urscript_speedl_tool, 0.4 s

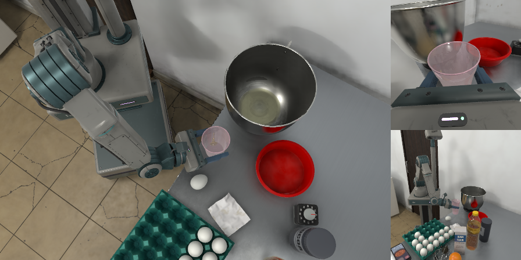R 39 905 237, 89 31 32, 34 -1 -94, 71. Camera 1009, -3 96 29, 100 4 0

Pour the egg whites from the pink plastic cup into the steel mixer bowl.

speedl(in_tool([-0.038, 0.001, 0.013, 0.00, 0.00, 0.00]), a=5)
rq_move(95)
